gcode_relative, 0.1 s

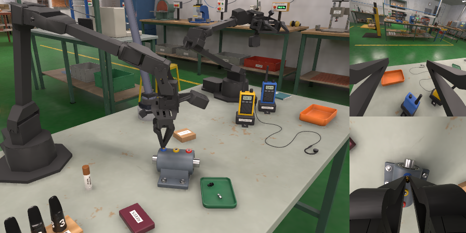R 357 -207 895, 0 0 -100, -82 57 0, 6. L 258 477 1121, 94 -23 -25, -21 -97 8, 66. Camera 878 -609 1250, -70 59 -39, 65 76 0

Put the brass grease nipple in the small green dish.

T1 G91 G1 X0.0 Y0.0 Z0.0 A0.0 B0.0 C11.0 S0.0
